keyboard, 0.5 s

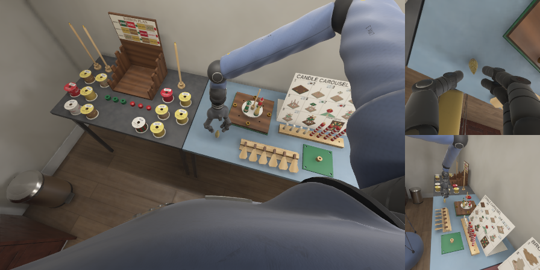R 83 833 499, 6 99 -13, 97 -3 23, 39, tips 0 -31 176, 15 30 178, -15 31 178. Base. Camera 927, 0 88 48, 100 0 0

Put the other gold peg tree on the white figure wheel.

> f55 x8 thumb 0 4 0 index 0 -4 0 middle 0 -4 0
